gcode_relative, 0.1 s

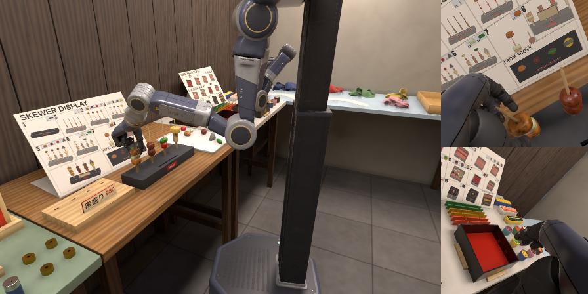R 41 -560 253, 15 -31 -94, 40 -85 34, 96, tips 15 -12 123, 21 106 124, 4 106 125, -13 107 122, -28 104 102. L 484 169 126, -5 -15 -99, -95 32 0, 22, tips 15 -20 124, 15 -73 125, 7 -43 71, -10 -40 63, -21 -39 57. Base. Camera 40 967 497, 16 -91 -39, -99 -17 -1

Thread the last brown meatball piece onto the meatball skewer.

T2 G91 G1 X-0.2 Y1.4 Z8.4 A0.0 B0.0 C0.0 S22.9
T2 M100 (middle) 0.0 -0.2 0.9
T2 M100 (little) -0.4 0.0 1.2
